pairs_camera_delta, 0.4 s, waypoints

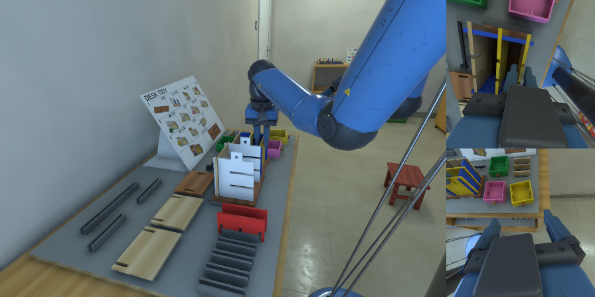R 394 -183 1006, -73 57 38, 13 -42 90, 94. L 127 -24 817, 8 82 56, 95 10 -29, 18. Base. Camera 1267, -4 -91 -42

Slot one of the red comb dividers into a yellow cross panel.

R: position x=+0 y=+0 z=+0 | L: position x=+6 y=-22 z=-56 rotation rx=-0.3 ry=-11.7 rz=-4.7 | base forward=+0 left=+0 turn_left=+0.0
